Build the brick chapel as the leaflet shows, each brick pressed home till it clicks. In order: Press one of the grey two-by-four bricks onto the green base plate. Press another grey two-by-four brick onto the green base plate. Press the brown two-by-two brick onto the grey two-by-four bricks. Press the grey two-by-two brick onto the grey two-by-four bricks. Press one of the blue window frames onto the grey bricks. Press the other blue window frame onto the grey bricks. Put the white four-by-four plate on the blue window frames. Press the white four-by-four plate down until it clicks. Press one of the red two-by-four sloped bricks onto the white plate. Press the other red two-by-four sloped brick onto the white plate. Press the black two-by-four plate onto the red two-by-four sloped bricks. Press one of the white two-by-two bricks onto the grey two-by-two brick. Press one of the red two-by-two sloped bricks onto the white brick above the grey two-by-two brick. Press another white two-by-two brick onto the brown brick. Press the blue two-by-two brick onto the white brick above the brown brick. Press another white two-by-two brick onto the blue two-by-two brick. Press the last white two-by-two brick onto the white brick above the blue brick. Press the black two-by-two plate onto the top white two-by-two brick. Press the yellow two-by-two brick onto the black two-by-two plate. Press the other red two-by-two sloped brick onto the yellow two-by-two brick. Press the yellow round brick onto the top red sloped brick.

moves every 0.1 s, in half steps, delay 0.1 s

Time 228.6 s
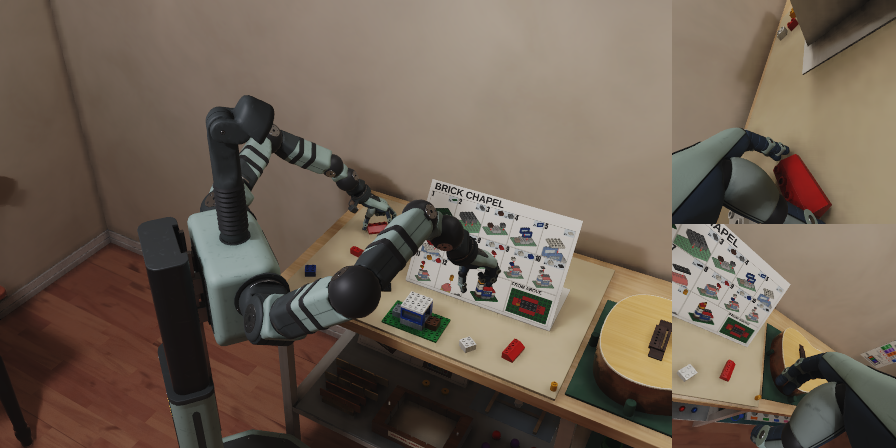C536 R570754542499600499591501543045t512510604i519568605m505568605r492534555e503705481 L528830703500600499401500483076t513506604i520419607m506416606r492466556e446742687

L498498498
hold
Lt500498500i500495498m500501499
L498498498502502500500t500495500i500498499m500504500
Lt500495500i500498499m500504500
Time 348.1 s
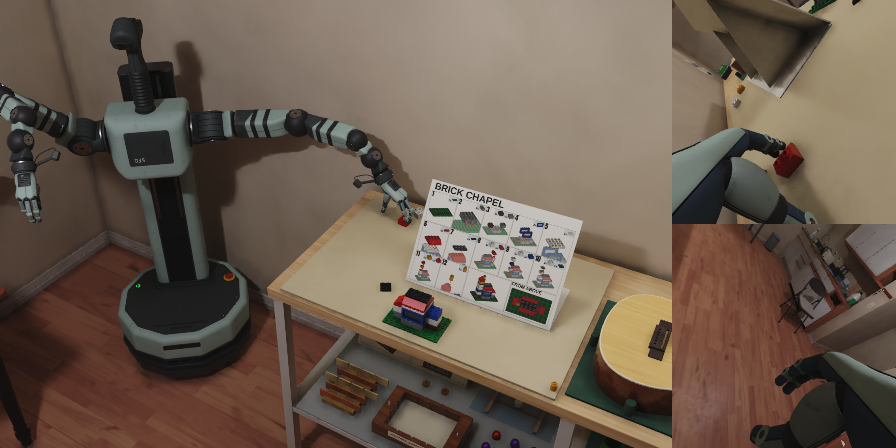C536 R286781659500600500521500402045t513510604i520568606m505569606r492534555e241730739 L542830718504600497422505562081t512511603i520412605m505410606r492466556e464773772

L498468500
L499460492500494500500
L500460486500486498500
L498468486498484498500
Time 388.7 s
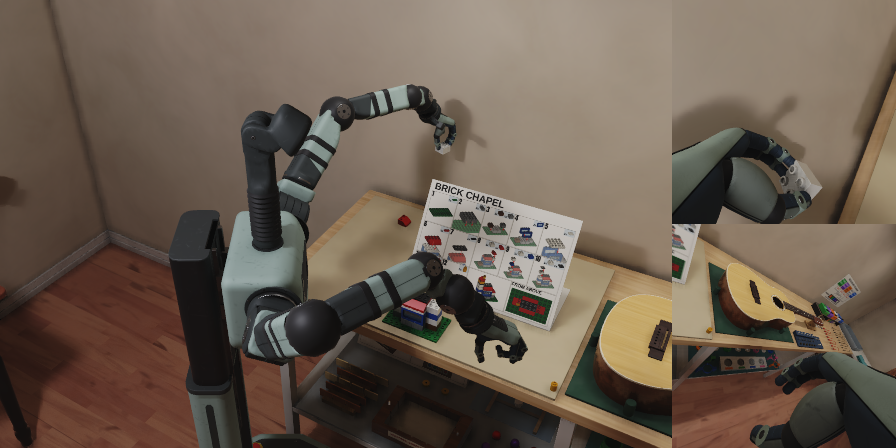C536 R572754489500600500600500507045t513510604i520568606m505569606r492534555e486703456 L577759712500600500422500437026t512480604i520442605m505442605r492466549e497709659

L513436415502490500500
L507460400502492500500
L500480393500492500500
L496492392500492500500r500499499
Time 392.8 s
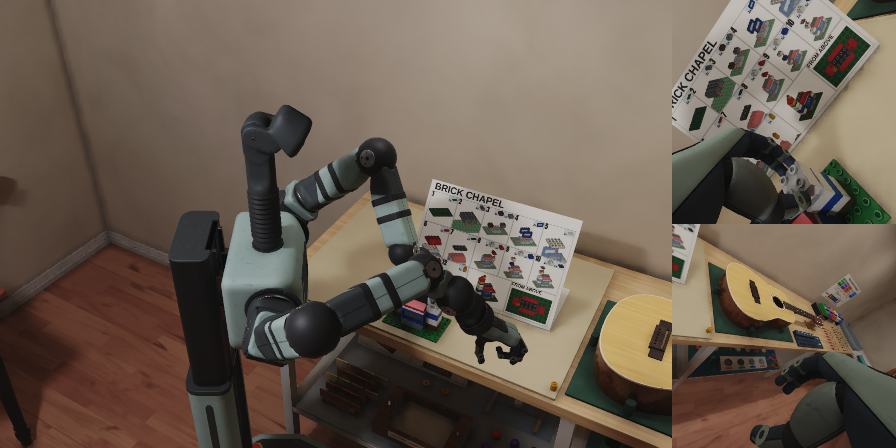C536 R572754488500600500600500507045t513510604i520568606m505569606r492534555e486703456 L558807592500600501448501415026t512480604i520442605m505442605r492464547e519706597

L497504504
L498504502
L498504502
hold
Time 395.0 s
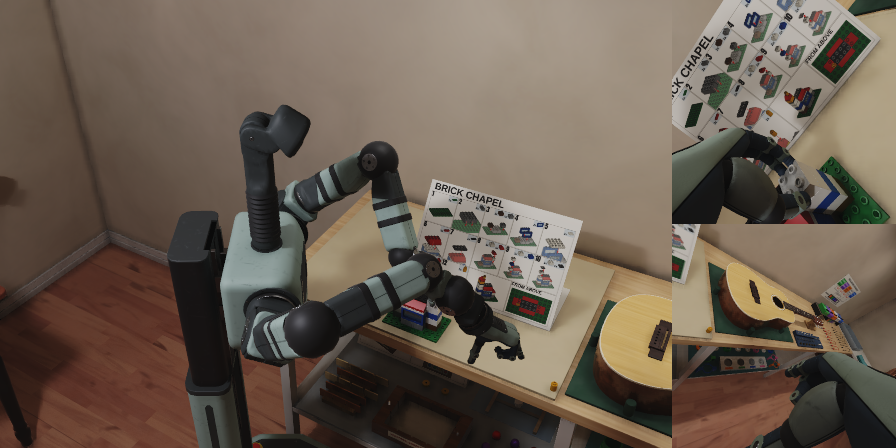C536 R572754488500600500600500507059t512490603i513588604m504537566r492534555e486703457 L558809592500600502448501414025t512480604i520442605m505442605r492464547e520708597

Rm501499496
Lt502477493i499511497m500511496
L498508502500500500500t501492498i500504499m500504499
L500500502t500501500i500499500m499500500
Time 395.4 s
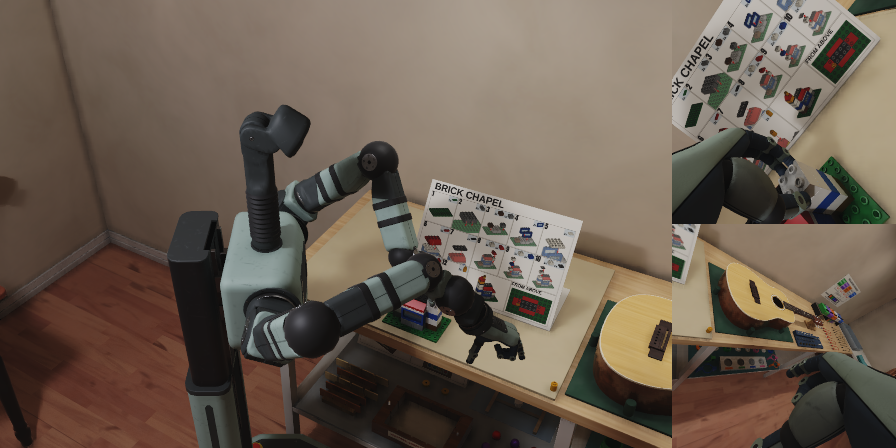C536 R572754488500600500600500507061t513489603i512589603m505536563r492534555e486703457 L558809592500600502448501414026t512481604i520442605m505442605r492464547e520708597

L500500502m500499500
Li500499500
Lt500499500i500499500m500499500
L498496502t500502500i500497500m500497500
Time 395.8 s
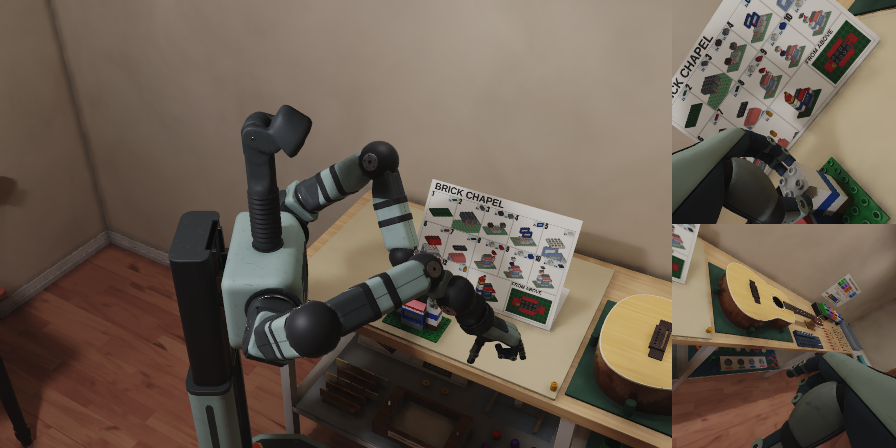C536 R572754488500600500600500507061t513489603i512589603m505536562r492534555e486703456 L558809592500600502448501414030t512483604i520440605m505440605r492464547e519708597

L498482502t501506500i500494500m500493500r500501503
L499466504t501509500i500492500m500492500r500501504
L500452510500506500500t501505500r500500506
L506442517500514500500i500497500r500501505e474464537
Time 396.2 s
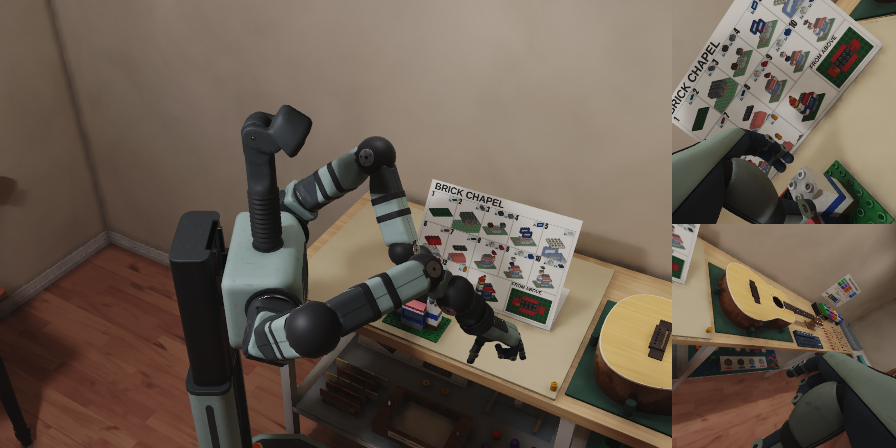C536 R572754488500600500600500507061t513489603i512589603m505536562r492534555e486703456 L558804592500600502448501415043t513490604i520434605m505433605r492465550e518705597

L508442526500526500500r500501504
L513446532500534500500t500499500r500501503
L515446537498536500500
L515448537498536500500
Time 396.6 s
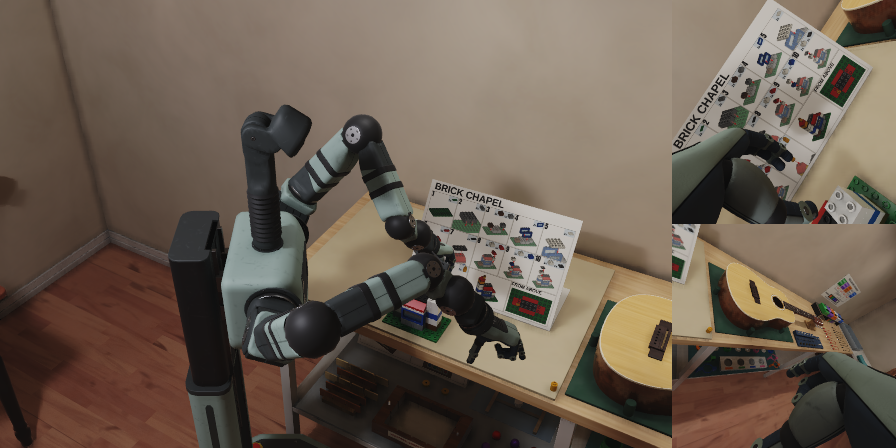C536 R572754488500600500600500507061t513489603i512589603m505536562r492534555e486703456 L562790599500600501428501430045t513490604i520432605m505432605r492466555e508695612

L515448537500536500500
L516448539500536500500
L517446537500536500500
L515448537500536500500
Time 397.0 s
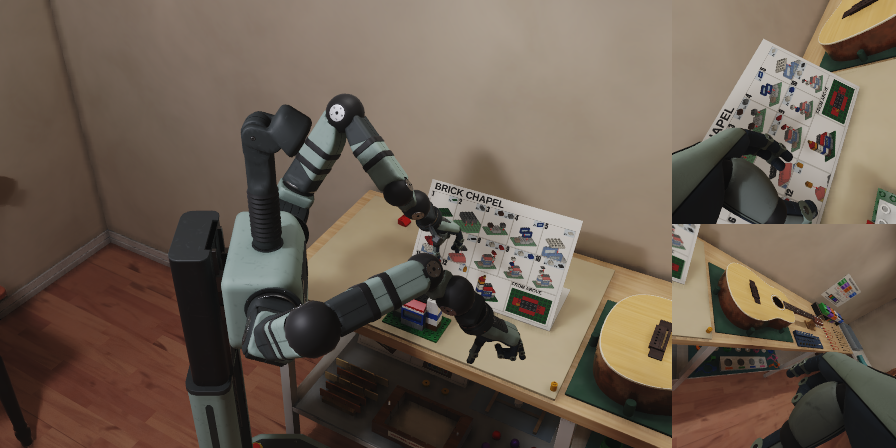C536 R572754488500600500600500507061t513489603i512589603m505536562r492534555e486703456 L566778607500600501412501453045t513489604i520432605m505432605r492466555e499691628

L516448539500538500500
L517448537500536502500
L515448537500536502500
L515448537500538500500
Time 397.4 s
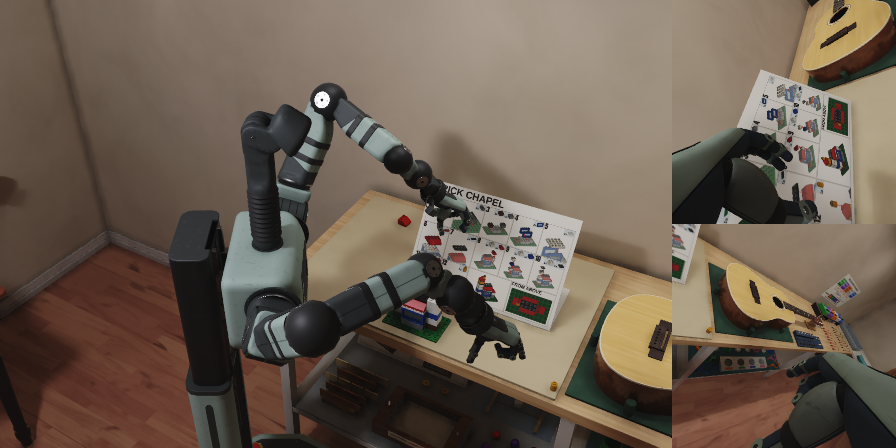C536 R572754489500600500600500507061t513489603i512589603m505536562r492534555e486703456 L570766615500600500402500479045t513489604i520432605m505432605r492466555e489692642

L515448537500538500500
L515448535500536500500
L512460528502528500500
L509472520502520500500
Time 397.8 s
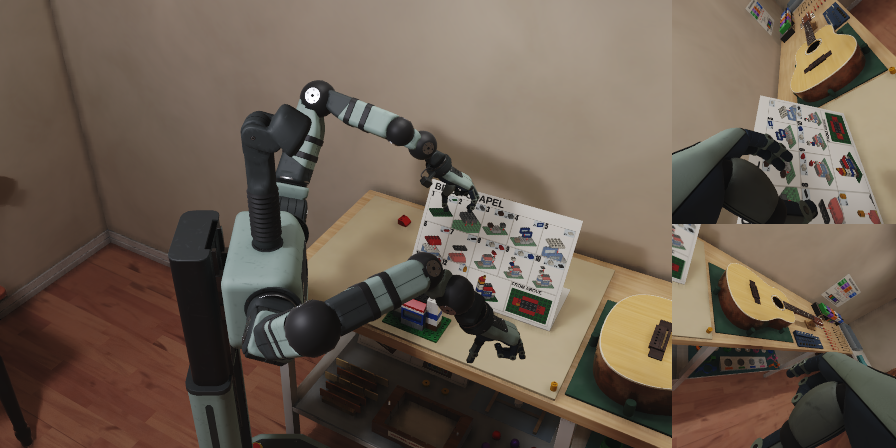C536 R572754489500600500600500507061t513489603i512589603m505536562r492534555e486703456 L573756622500600500400500505045t513489604i520432605m505432605r492466555e484694650

L503484509500512500500
hold
L498498502
hold
hold
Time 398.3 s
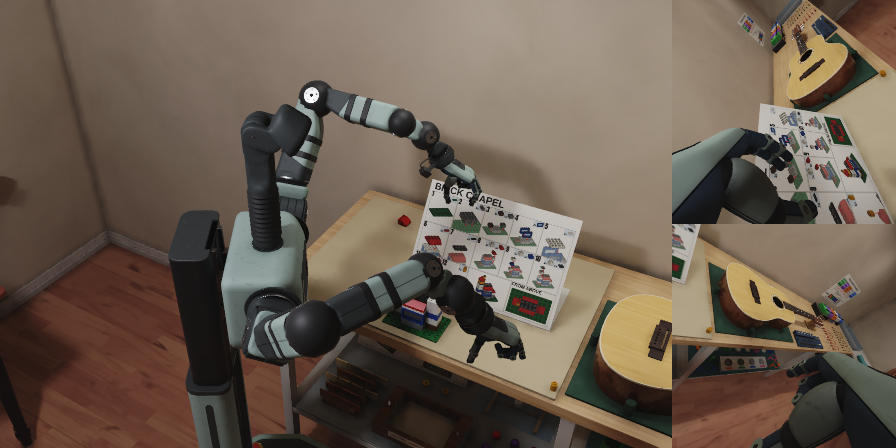C536 R572754489500600500600500507061t513489603i512589603m505536562r492534555e486703456 L574754624500600500401500510045t513489604i520432605m505432605r492466555e484695651

B500499501
B500498504
B500495509
B500491515
B500488520
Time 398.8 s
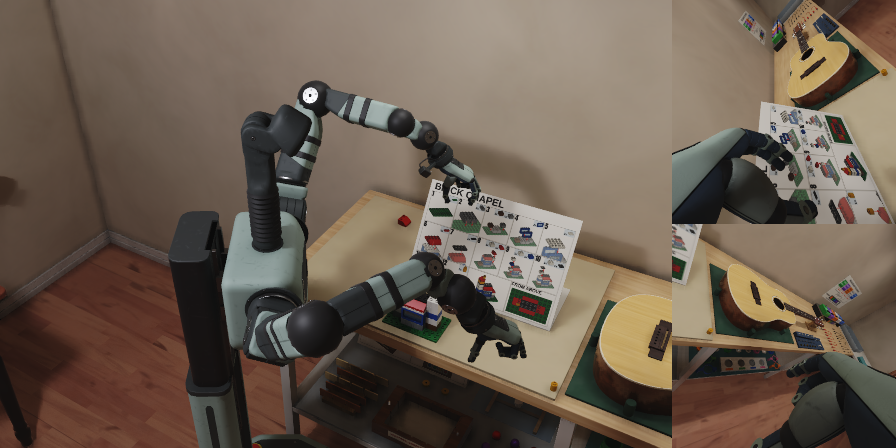C536 R573754490500600500600500509061t513489603i512589603m505536562r492534555e489703455 L573754625500600500400500508045t513489604i520432605m505432605r492466555e481695649

B500485525
B500482530
B500479535
B500477540
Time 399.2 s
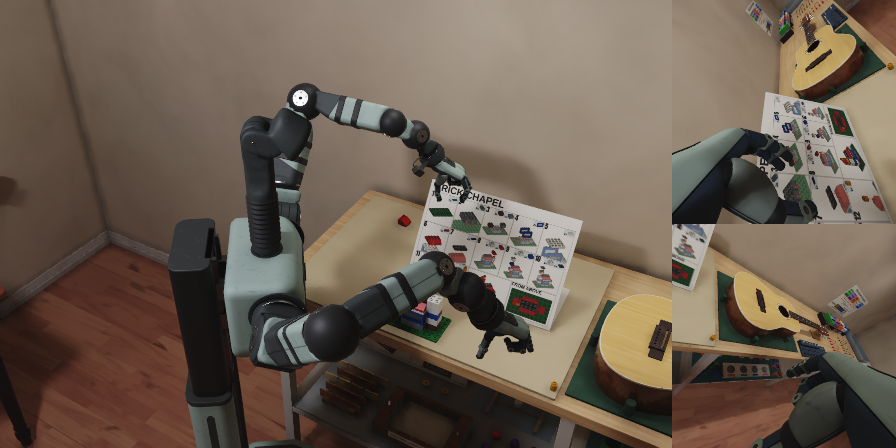C536 R578754494500600500598500517061t513489603i512589603m505536562r492534555e498703452 L567754628500600500400500500045t513489604i520432605m505432605r492466555e473695645

B500474545
B501472549
B501470552
B501467557
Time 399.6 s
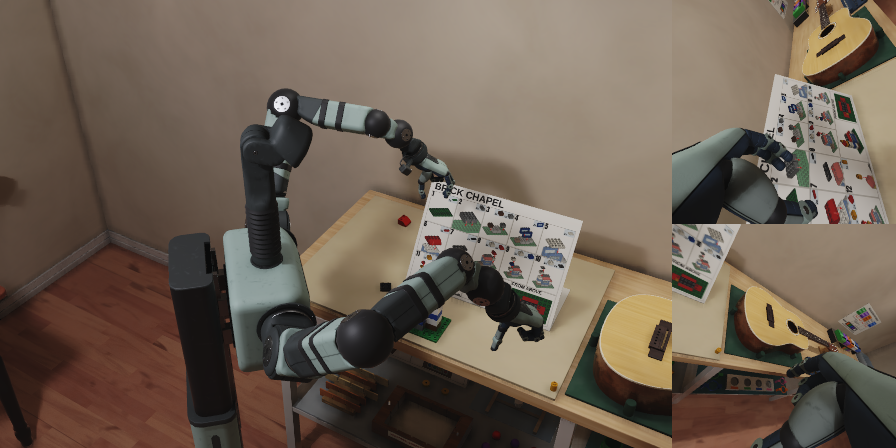C536 R586754501500600500595500531061t513489603i512589603m505536562r492534555e513703449 L556754633500600500401500486045t513489604i520432605m505432605r492466555e460695636

L498498498 B501464561
B501462564
B501461567
B502459570
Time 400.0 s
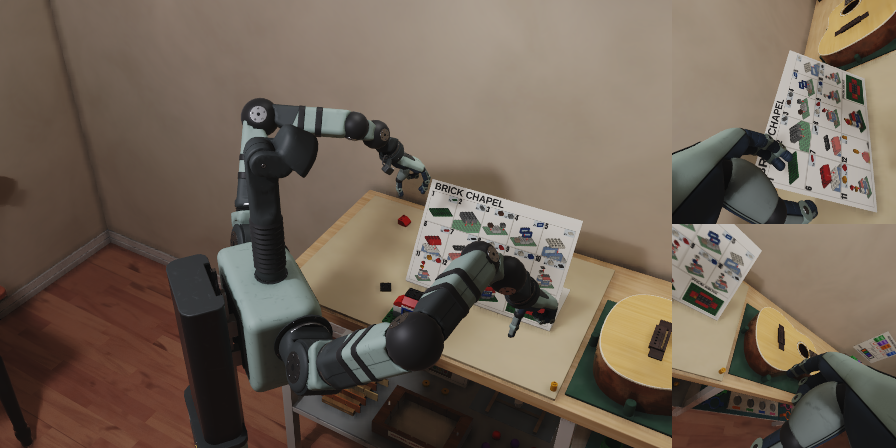C536 R596754513500600500587500549061t513489603i512589603m505536562r492534555e535703448 L540754636500600500406500467045t513489604i520432605m505432605r492466555e445695620

B502458572
B502456576
B502455578
B502452581
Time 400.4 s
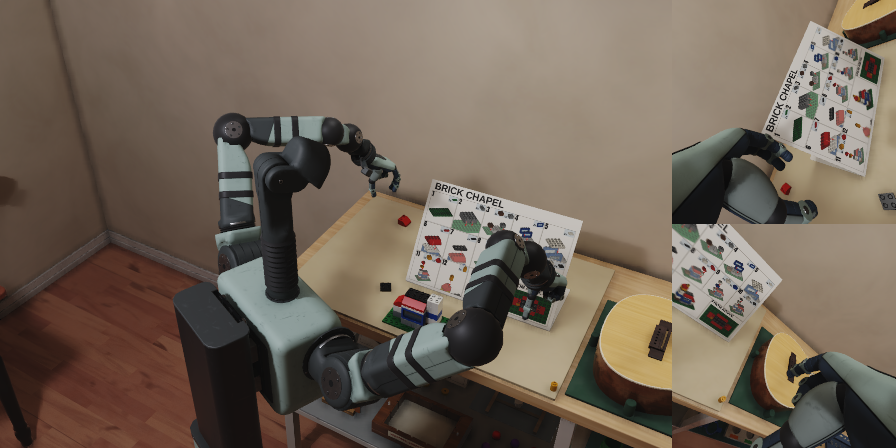C536 R603754530500600500574500567061t513489603i512589603m505536562r492534555e559703452 L521754637500600500415500447045t513489604i520432605m505432605r492466555e433695600

B502452582
B502452583
B503451583
B503450584
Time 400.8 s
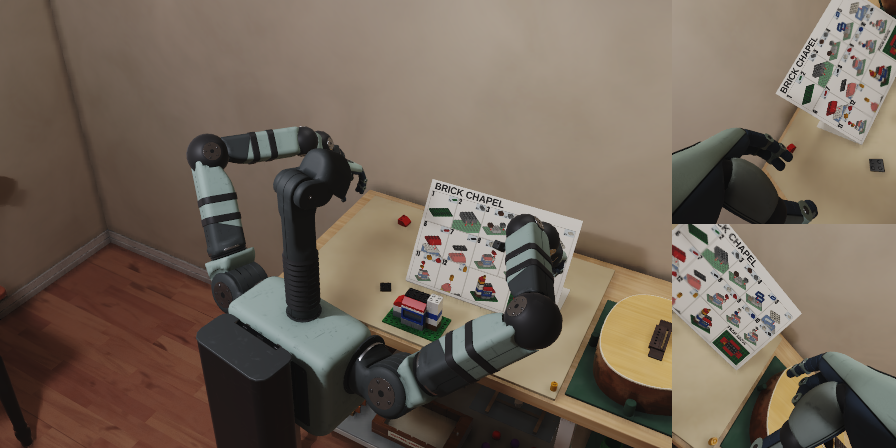C536 R607754549500600500554500584061t513489603i512589603m505536562r492534555e584703463 L501754632500600500432500427045t513489604i520432605m505432605r492466555e424695574

B503451585
B502451585
B502452583
B503451584
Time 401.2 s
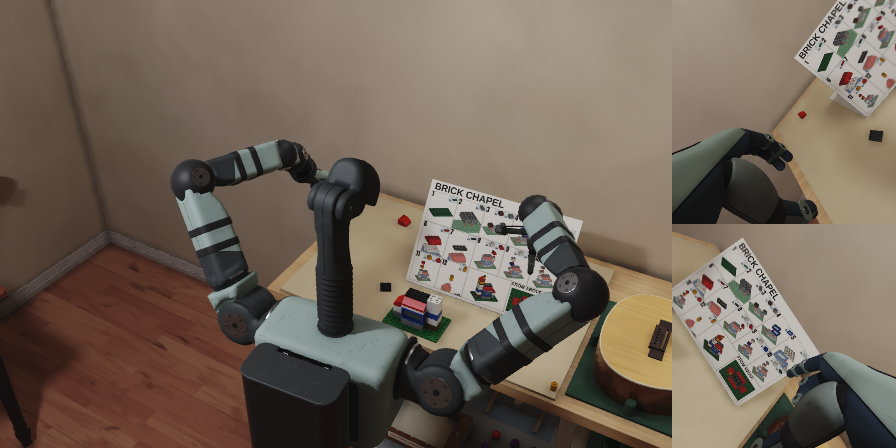C536 R606754570500600500531500595061t513489603i512589603m505536562r492534555e606703481 L482754622500600500453500412045t513489604i520432605m505432605r492466555e423695546

B503452582
B502452582
B502453580
B502455577
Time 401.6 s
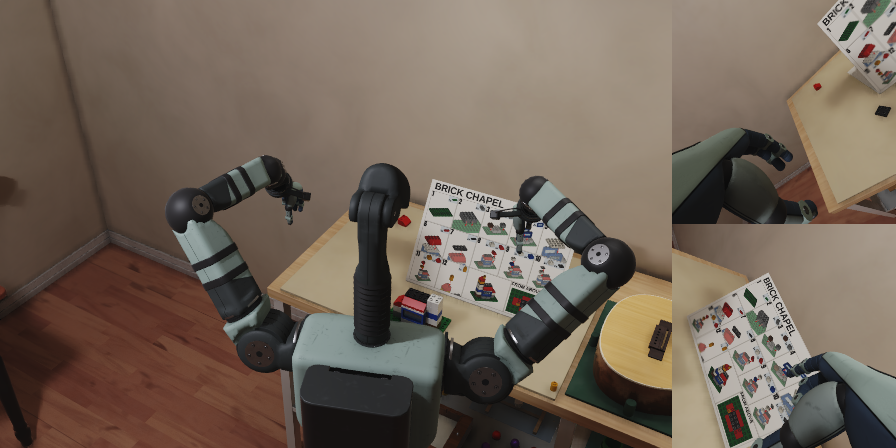C536 R600754589500600500506500600061t513489603i512589603m505536562r492534555e622703503 L466754608500600500477500403045t513489604i520432605m505432605r492466555e429695520

B502457574
B502458573
B502460569
B501461567
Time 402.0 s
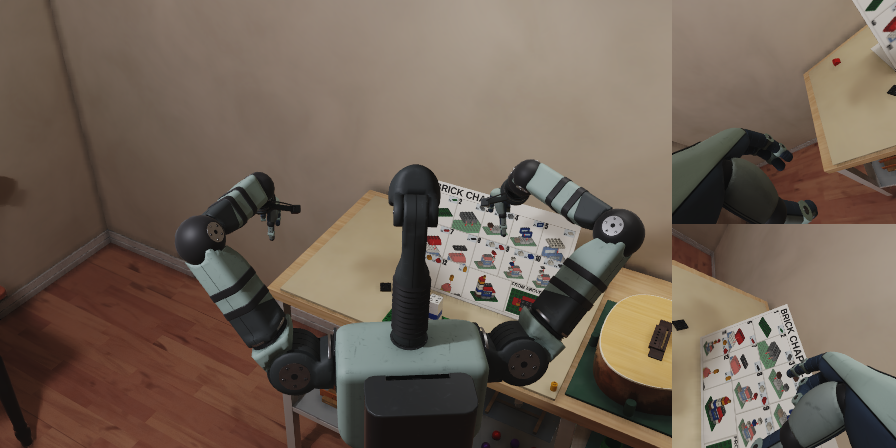C536 R590754604500600500483500599061t513489603i512589603m505536562r492534555e631703525 L456754593500600500500500400045t513489604i520432605m505432605r492466555e439695498

B501463563
B501465559
B501468555
B500470551
